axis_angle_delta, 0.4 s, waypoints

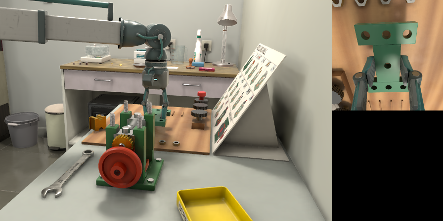R 782 312 64, 0 0 -100, -100 1 0, 40. Base. Camera 931 -569 336, -13 95 -28, 99 14 3

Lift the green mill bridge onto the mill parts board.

position: 0.0 1.1 -3.2; rotation: 0.93 -0.32 0.21 0.2; gripper: 3.0
base: 0.0 0.0 0.0
